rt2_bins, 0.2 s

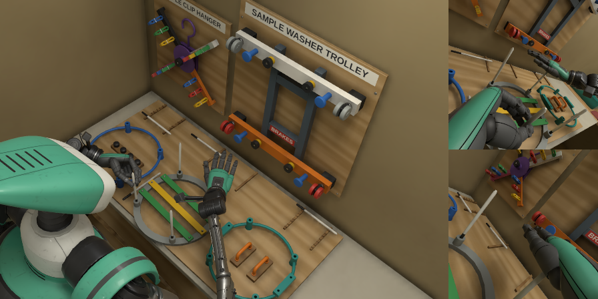R 551 -22 940, 38 25 -89, 73 51 46, 30, tips 55 104 75, 27 143 97, 4 153 102, -18 144 98, -40 122 85. L 355 157 962, -18 -92 -33, -98 17 9, 1, tips 18 -38 124, 25 -53 125, 6 -56 125, -9 -41 57, -21 -40 52. Base. Camera -187 -659 2204, 51 43 -75, 69 -73 6

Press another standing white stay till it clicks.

0 128 128 128 128 128 128 176 128 128 128 128 128 128 128 128 128 128 128 128 128 128 128 128 128 122 128 128 128 255 128 128 128 128 128 128 128 128 128 127 127 128 128 128 128 128 128 128
